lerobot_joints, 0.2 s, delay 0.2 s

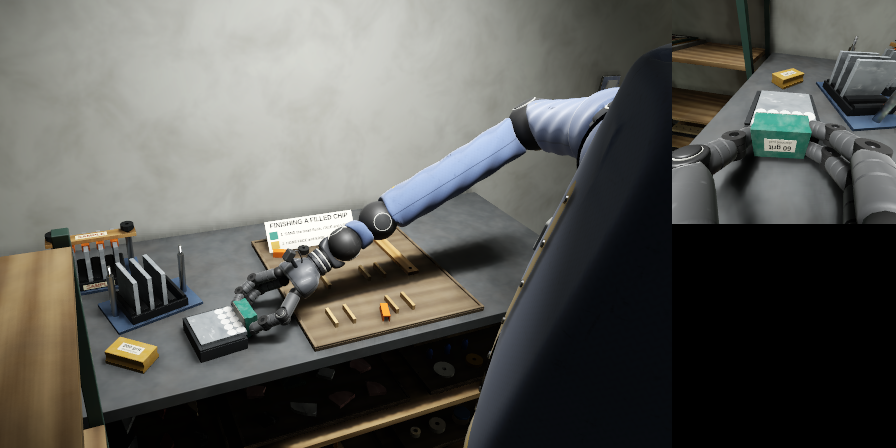R joints 59 65 -98 109 -2 5 149, 726 -198 893, 46 76 -46, 86 -51 2, 62, tips 0 -47 176, 15 37 177, -15 37 177. Torso joints 818. Camera 97 611 1654, 41 -78 -46, -87 -49 5
{"j1.pos": 59.2, "j2.pos": 64.9, "j3.pos": -97.5, "j4.pos": 109.4, "j5.pos": -2.5, "j6.pos": 4.9, "j7.pos": 148.7, "grip.pos": 41, "thumb_x.pos": 0.0, "thumb_y.pos": -47.1, "thumb_z.pos": 175.6, "index_x.pos": 15.2, "index_y.pos": 37.3, "index_z.pos": 176.8, "middle_x.pos": -15.2, "middle_y.pos": 37.1, "middle_z.pos": 176.8, "t1.pos": 817.6}

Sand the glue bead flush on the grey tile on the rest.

{"j1.pos": 58.3, "j2.pos": 65.1, "j3.pos": -96.9, "j4.pos": 110.5, "j5.pos": -2.6, "j6.pos": 4.0, "j7.pos": 148.3, "grip.pos": 31, "thumb_x.pos": 0.0, "thumb_y.pos": -26.0, "thumb_z.pos": 172.4, "index_x.pos": 15.2, "index_y.pos": 21.6, "index_z.pos": 173.6, "middle_x.pos": -15.2, "middle_y.pos": 22.4, "middle_z.pos": 173.7, "t1.pos": 817.4}
